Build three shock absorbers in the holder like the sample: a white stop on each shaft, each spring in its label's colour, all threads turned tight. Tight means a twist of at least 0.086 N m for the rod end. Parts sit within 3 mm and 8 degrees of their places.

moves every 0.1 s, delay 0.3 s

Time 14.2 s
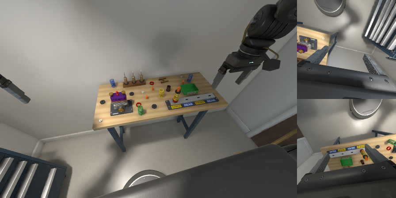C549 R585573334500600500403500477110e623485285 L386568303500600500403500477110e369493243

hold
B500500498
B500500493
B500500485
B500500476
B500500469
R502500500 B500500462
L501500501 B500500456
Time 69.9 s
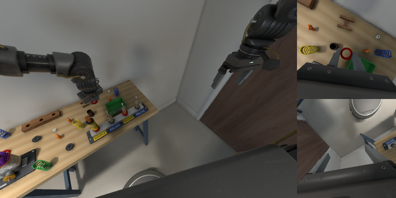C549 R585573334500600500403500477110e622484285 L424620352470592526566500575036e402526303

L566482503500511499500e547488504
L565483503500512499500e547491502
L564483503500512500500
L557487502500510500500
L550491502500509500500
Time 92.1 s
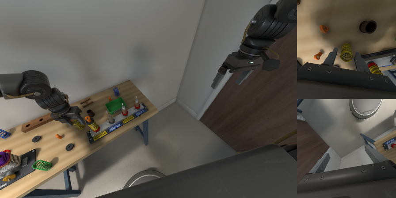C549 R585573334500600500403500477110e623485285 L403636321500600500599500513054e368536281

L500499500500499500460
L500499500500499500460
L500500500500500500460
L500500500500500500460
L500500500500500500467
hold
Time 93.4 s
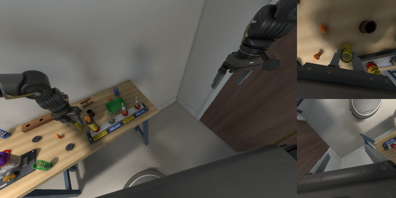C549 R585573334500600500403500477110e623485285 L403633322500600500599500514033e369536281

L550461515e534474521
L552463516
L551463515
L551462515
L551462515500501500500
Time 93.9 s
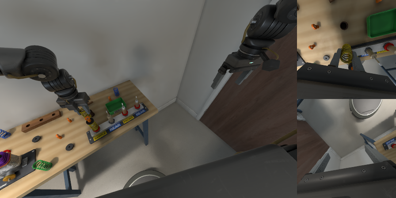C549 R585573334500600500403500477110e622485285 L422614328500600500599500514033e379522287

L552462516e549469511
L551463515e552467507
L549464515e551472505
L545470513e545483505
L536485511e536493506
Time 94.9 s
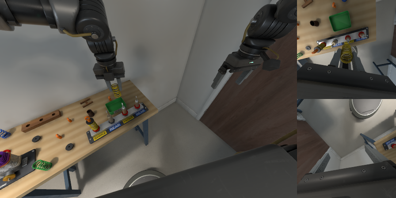C549 R585573334500600500403500477110e622484285 L466587341500600500599500513033e421502298

L499515500
hold
hold
hold
L500500500
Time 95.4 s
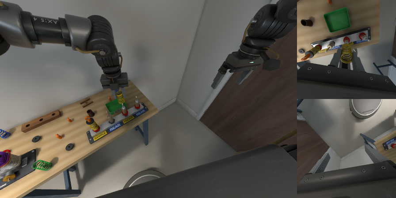C549 R585573334500600500403500477110e623484285 L467600341500600500599500513033e421511303

L500506500
L500516501
L500526501
L500531501
L500531500
L500531499
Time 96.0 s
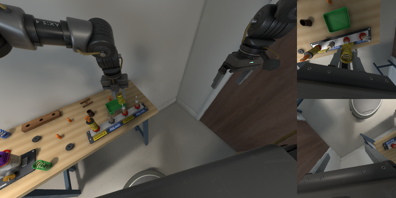C549 R585573334500600500403500477110e622485285 L467602341500600500599500513033e421512304

L500529499
L500526500
L500521500
L500516500e503508503
L500511499500500500512
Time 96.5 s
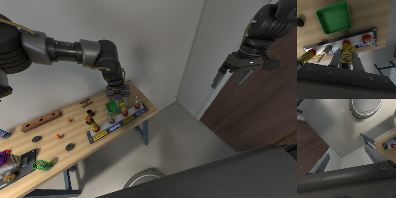C549 R585573334500600500403500477110e623484285 L467617341500600500599500513033e421523308

hold
hold
hold
hold
hold
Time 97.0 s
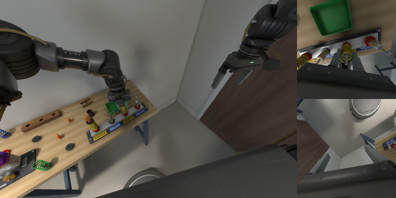C549 R585573334500600500403500477110e622484285 L467625341500600500599500513037e422527310

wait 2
L500484500500500500509
L499469500
L493458499501499500500
L484460496
L467471492503498501500
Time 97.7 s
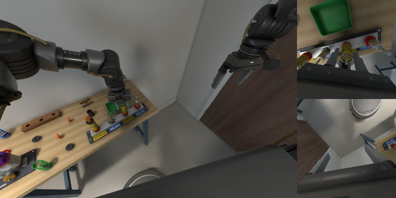C549 R585573334500600500403500477110e623484285 L467623341500600500599500513045e421526309

L452487489504497501500
L439499486505496501500e446493476
L433505485506496501500e443497472
L431506483506495501500e442500468
L431505483506495501500
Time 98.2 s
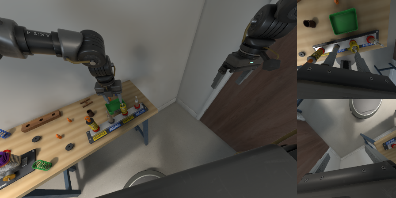C549 R585573334500600500403500477110e622485285 L455607339499600504599500516054e410515302

L432505483506496502500
L432506484506496502500
L432506484506496502500e453509456
L432506484506495502500e455512453
L432506484506496502500e455522450
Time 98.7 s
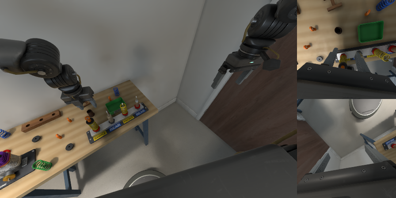C549 R585573334500600500403500477110e623485285 L422610331497599514597500523054e382516286

L432506483506496502500
L431505484506496502500
L432505484506495503500
L432505484506495503500e474530447
L432506483506495503500e479529448
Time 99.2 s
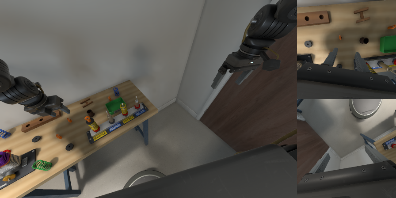C549 R585573334500600500403500477110e623485285 L389613323493597524596500530054e359524262

L431506483506495503500e484526450
L431505484506496503500
L432505484506496503500
L432505484506496503500
L432505484506495503500
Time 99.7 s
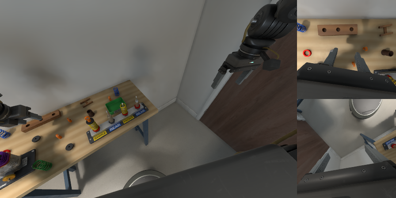C549 R585573334500600500403500477110e623485285 L356616315487594533593500537054e347537236

L434505484506495503500
L440506486505496503500
L448506488505497503500
L463510492503498502500
L477513495502498502500
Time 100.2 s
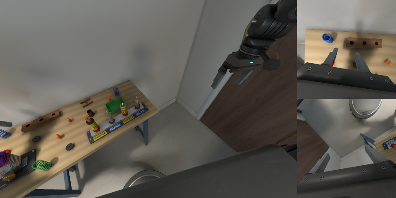C549 R585573334500600500403500477110e623485285 L322618307481589540590500544054e345546220

L491510499501499501500
L497504500
hold
hold
hold
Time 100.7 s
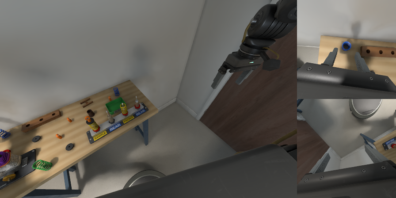C549 R585573334500600500403500477110e623485285 L305623303477587544588500547054e345549217

L498510506
L495520510
L493525512500501500500
L494522511
L495517509
L497513507
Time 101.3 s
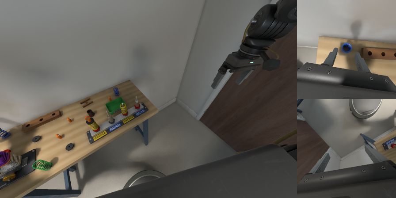C549 R585573334500600500403500477110e623485285 L304628306477587544588500547054e344549220

hold
L500502501
L500500500
L500500500500500500460
L500500500500500500460
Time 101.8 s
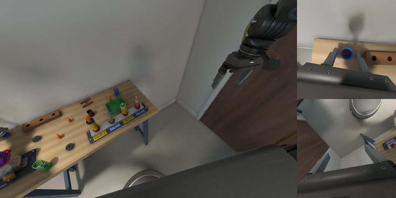C549 R585573334500600500403500477110e623484285 L302635309477587544589500546054e345551227

L500500500500500500460
hold
L500500500500500500461
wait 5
L502485500
L506470501
L519463505
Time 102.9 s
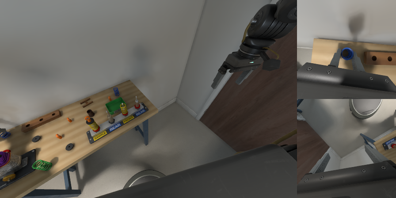C549 R585573334500600500403500477110e623484285 L302635309477587544589500546033e345551227

L535468508
L552476514
L562484516
L568489518
L568490518
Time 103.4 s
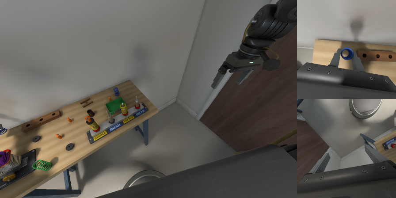C549 R585573334500600500403500477110e623484285 L309623311477587544589500546033e345548224

L570490518
L570490517e505486533
L569489517e508482540
L569489517e512479547
L568490517e517479553
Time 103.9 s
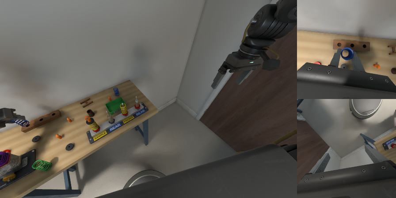C549 R585573334500600500403500477110e623484285 L341617319476586544589500546033e345545229

L568490517e523479558
L569490518e530475561
L570489518e539468563
L570489518e549461562
L569489516500500500500e557460558
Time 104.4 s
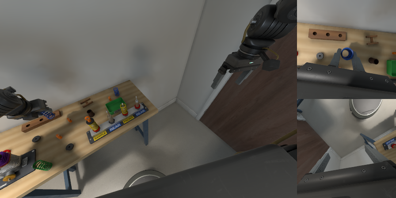C549 R585573334500600500403500477110e623485285 L374612327477587544589500546033e352536253

L568490516e560467552
L568490516e565469546
L568489517e571472541
L568489517e569477534
L569489517e567485529
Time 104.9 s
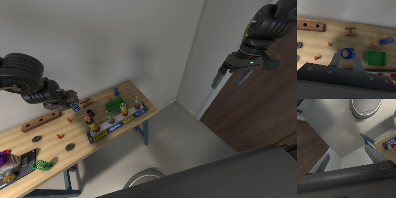C549 R585573334500600500403500477110e622484285 L408607335476586544589500546033e376519282

L569490517e570485522
L568489517e571483515
L567489517e568488511
L568489516e564496509
L565490516e560501506
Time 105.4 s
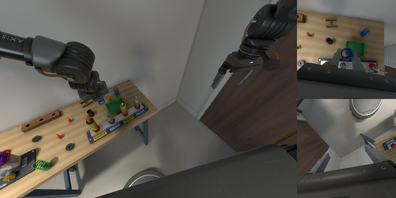C549 R585573334500600500403500477110e622484285 L442602344476587544589500546033e410508298

L559492514
L552494513
L537500509
L524506506
L511506503
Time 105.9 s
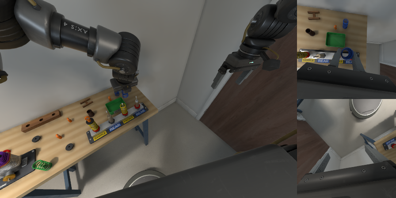C549 R585573334500600500403500477110e622484285 L474597352476587544589501546033e442506302

L503503501
hold
hold
hold
L500511500
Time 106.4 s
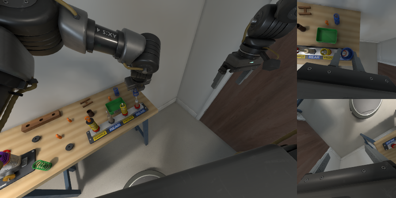C549 R585573334500600500403500477110e622484285 L485598355477587544589500546033e452509303

L500522500
L499531500
L499531500
L500531500
L500531500
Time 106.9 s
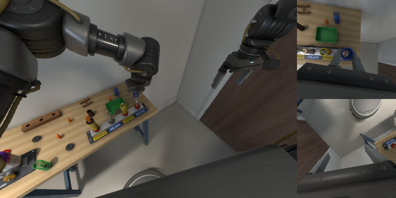C549 R585573334500600500403500477110e622485285 L485602355477587544589500546033e453512305

L500528500
L500524500
L500518499e499518506
L500515499500500500512e497516505
Le496512504
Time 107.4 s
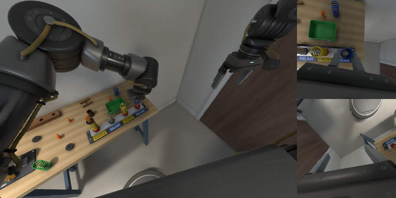C549 R585573334500600500403500477110e622484285 L485617355477587544589500546033e454522309

L500503500
hold
hold
hold
L500484500500500500507
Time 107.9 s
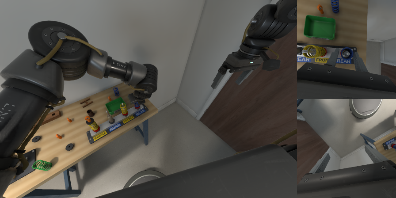C549 R585573334500600500403500477110e623485285 L485624355477587544589500546045e454529311

L499468500
L495455498500500499500
L488455495499500499500e482464489
L474468490498500499500e470469491
L459486485496500498500e461473491
